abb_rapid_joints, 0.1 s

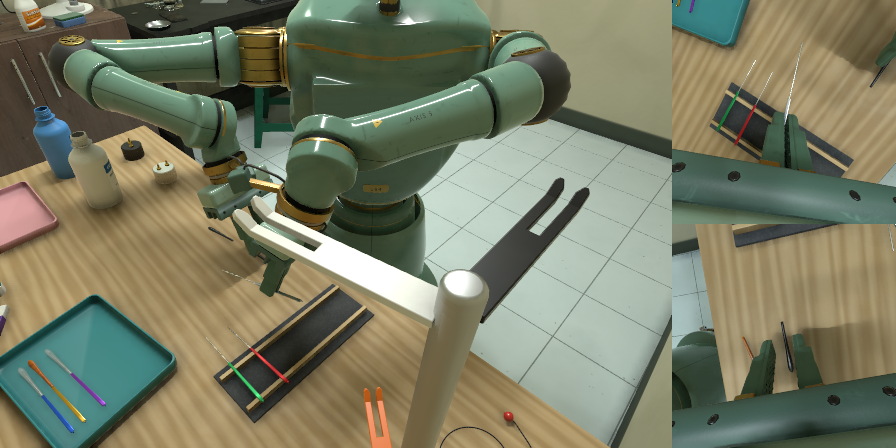R joints 126 72 -109 140 -118 72 -1, 459 -212 38, 26 31 -92, 78 -63 0, 21. L joints 126 -8 -105 64 133 -70 152, 595 -164 88, 11 -36 -93, -89 38 -25, 3. Torso joints 124. Camera 984 -58 534, -76 -3 -65, -4 100 0
T_ROB_R: MoveAbsJ [125.8,71.5,-108.9,139.8,-118.1,71.8,-0.8], vmax, fine, tool0;
T_ROB_R: g_MoveTo 20.9;
T_ROB_L: MoveAbsJ [125.7,-8.3,-104.7,63.7,132.5,-70.4,152.0], vmax, fine, tool0;
T_ROB_L: g_MoveTo 2.5;
Set_torso [123.9];

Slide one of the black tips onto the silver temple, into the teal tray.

T_ROB_R: MoveAbsJ [123.0,71.1,-109.9,139.6,-121.2,69.6,0.9], vmax, fine, tool0;
T_ROB_R: g_MoveTo 12.7;
T_ROB_L: g_MoveTo 0.0;
